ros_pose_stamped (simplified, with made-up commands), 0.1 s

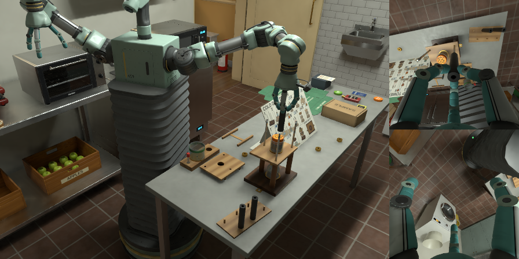R 364 -266 607, 0 0 -100, 0 100 0, 142, tips 0 -82 147, 71 41 147, -71 41 147. L 162 685 419, -1 1 -100, 100 0 -1, 18, tips 0 15 146, 15 -8 146, -16 -9 146. Base. Camera 1355 809 1001, -79 -33 -51, -38 92 -1
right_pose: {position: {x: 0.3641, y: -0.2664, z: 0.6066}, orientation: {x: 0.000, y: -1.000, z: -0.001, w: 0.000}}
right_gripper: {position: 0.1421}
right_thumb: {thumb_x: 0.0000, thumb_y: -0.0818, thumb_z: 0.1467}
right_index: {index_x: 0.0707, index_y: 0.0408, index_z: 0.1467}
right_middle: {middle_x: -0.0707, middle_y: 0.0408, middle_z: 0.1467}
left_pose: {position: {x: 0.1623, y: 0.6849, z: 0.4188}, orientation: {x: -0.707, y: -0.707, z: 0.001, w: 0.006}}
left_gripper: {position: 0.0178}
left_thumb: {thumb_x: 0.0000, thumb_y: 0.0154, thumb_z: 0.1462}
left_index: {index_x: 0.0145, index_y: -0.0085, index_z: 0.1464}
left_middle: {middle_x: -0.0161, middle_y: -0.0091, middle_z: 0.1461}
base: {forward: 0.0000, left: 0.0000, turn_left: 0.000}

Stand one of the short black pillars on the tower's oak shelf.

right_pose: {position: {x: 0.3644, y: -0.2667, z: 0.6065}, orientation: {x: 0.000, y: -1.000, z: -0.001, w: 0.001}}
left_pose: {position: {x: 0.1618, y: 0.6847, z: 0.4031}, orientation: {x: -0.707, y: -0.707, z: 0.001, w: 0.006}}
left_gripper: {position: 0.0032}
left_thumb: {thumb_x: 0.0000, thumb_y: 0.0044, thumb_z: 0.1411}
left_index: {index_x: 0.0012, index_y: 0.0001, index_z: 0.1385}
left_middle: {middle_x: -0.0037, middle_y: -0.0014, middle_z: 0.1399}
base: {forward: 0.0000, left: 0.0001, turn_left: 0.000}
